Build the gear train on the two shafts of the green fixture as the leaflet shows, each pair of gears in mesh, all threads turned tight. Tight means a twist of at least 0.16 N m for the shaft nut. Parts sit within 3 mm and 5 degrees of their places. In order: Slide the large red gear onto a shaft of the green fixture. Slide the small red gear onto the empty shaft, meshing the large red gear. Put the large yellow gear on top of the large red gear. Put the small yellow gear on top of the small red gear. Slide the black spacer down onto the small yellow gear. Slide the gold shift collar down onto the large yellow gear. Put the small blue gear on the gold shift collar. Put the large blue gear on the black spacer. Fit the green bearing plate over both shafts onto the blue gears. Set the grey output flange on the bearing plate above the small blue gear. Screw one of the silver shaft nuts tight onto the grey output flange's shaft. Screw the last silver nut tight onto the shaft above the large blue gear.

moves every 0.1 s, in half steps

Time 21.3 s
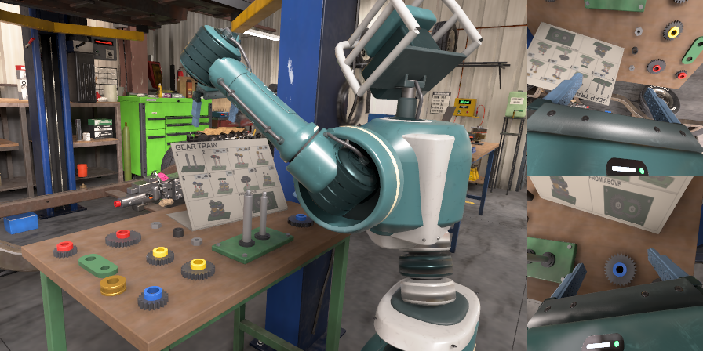C513 R532588556446582518532500595110e636535556 L462527508484593532424509436110e471490416

L399510549531520534500e463544489
L391508546531522540500e465546485
L389504540527522546500e465550487
L388500534526522552500e467554484
L392496528524522556500e469554482
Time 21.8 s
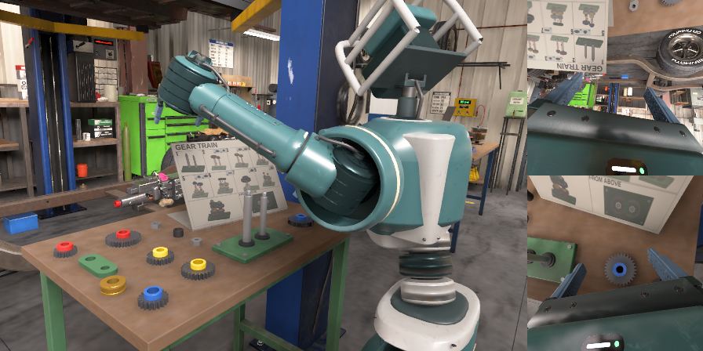C513 R532588556446582518532500595110e636535556 L431529521461568562411490455110e462503413

L397494522518522561500e473554484
L407490515515522567500e477548484
L421488510509520570500e481544485
L434484509505520572500e485540489
L449484510501522572500e487536493
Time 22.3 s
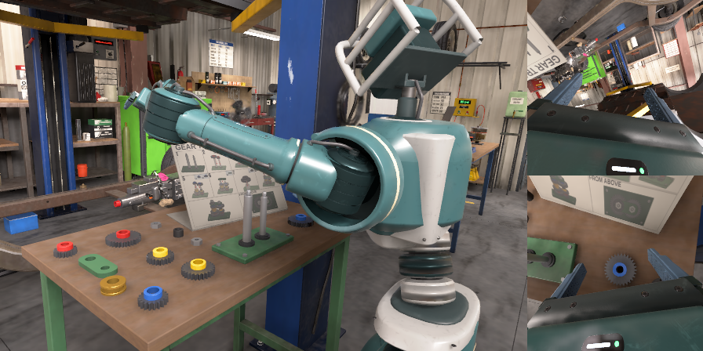C513 R532588556446582518532500595110e636535556 L409527525446534577422447468110e456516410

L465486511495522571500e492528495
L483490511491522571500e494522498
L497498516485524571500e496518502
L507508520481526568500e497516508
L516518521477528566500e499512508
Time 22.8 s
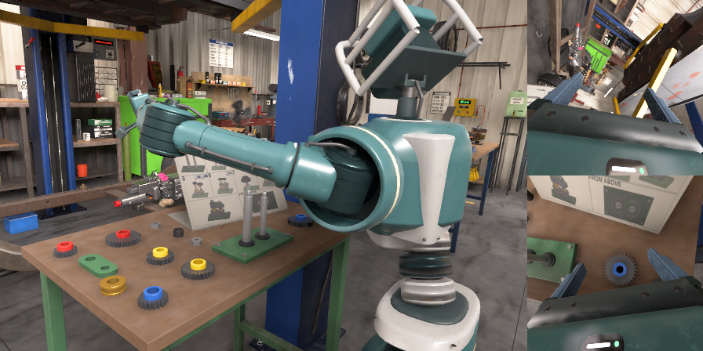C513 R532588556446582518532500595110e636535556 L403525528452506588467406489110e455521410

L521534518470530562500
L523548514466530559500
L523560508464528557500
L520572503462528553500e498514506
L514582495457528549500e499514508
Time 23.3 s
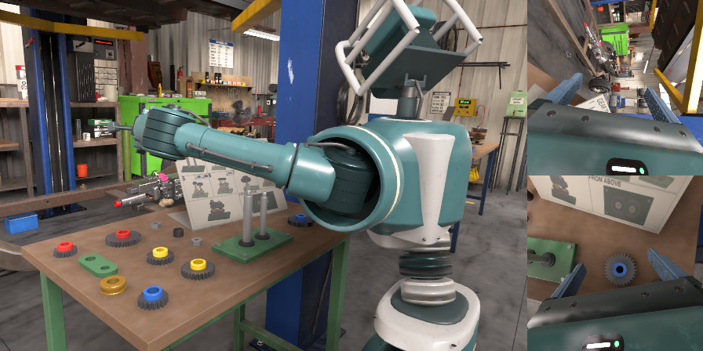C513 R532588556446582518532500595110e636535556 L409539532476516596529407523110e454524412

L507590485455526545500e500508506
L500590478455524543500e500506506
L494590470453520540500e500504506
L487586463454518535500e500502506
L481582457456516531500e500504506
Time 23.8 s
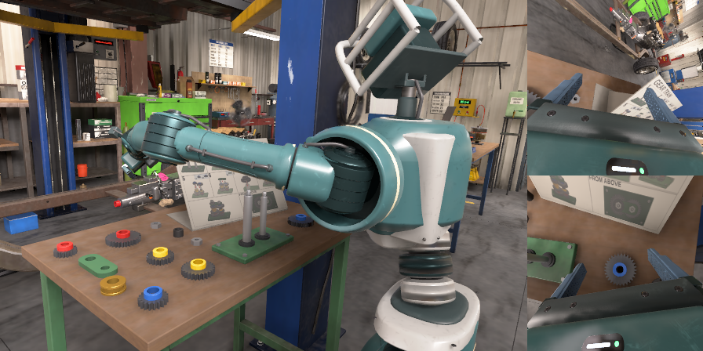C513 R532588556446582518532500595110e636534556 L409561526484545588565438544110e454526413

L477574456456514529500e502504506
L475566454458512527500e502502506
L475556454462510523500e502504504
L475550454465508521500e500504504
L475542456469506518500e500502504
